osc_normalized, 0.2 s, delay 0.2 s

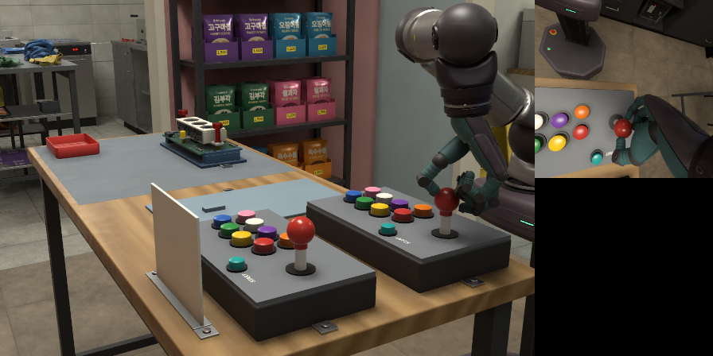R 503 267 87, 44 -24 -87, -76 41 -50, 21, tips 16 21 107, 17 71 107, 6 43 74, -10 40 66, -22 39 60. Camera 1038 922 363, -36 -89 -28, -92 38 -1

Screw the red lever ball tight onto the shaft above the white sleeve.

[-0.003, -0.010, 0.001, -0.002, 0.002, -0.543, 0.59, 0.000, 0.000, 0.000, 0.004, -0.019, 0.001, 0.000, 0.000, 0.000, 0.000, 0.000, 0.000, 0.000, 0.000, 0.000]
